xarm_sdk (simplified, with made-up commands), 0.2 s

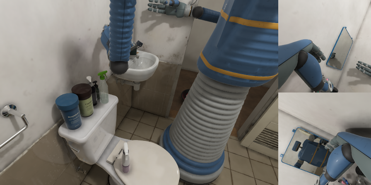R 563 -256 1249, 67 74 11, 74 -66 -8, 154, tips 26 -17 196, 37 167 199, 7 168 200, -22 168 194. L 637 157 1090, 3 -98 -21, -84 9 -53, 104, tips 27 -12 198, 37 -140 200, 7 -143 200, -22 -143 194. Camera 253 954 1330, 25 -77 -59, -93 -36 6
right.set_servo_cartesian([562.9, -256.3, 1249.2, -36.4, -82.3, -95.5])
right.set_gripper_position(850)
right.move_thumb(26.3, -17.3, 196.4)
right.move_index(37.1, 167.0, 198.5)
right.move_middle(7.0, 167.8, 199.6)
right.move_ring(-22.1, 168.4, 193.7)
left.set_servo_cartesian([637.1, 157.1, 1089.9, -111.8, -54.9, -159.8])
left.set_gripper_position(573)
left.move_thumb(26.8, -12.1, 198.1)
left.move_index(36.8, -140.2, 199.9)
left.move_middle(7.2, -142.8, 199.5)
left.move_ring(-21.9, -142.8, 193.6)

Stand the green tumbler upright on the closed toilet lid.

right.set_servo_cartesian([562.8, -256.3, 1248.9, -36.1, -82.3, -95.8])
left.set_servo_cartesian([630.9, 107.6, 1076.6, -121.2, -45.2, -157.6])
left.move_thumb(26.8, -8.1, 198.1)
left.move_index(36.8, -141.2, 199.9)
left.move_middle(7.2, -141.8, 199.5)
left.move_ring(-21.9, -142.2, 193.6)
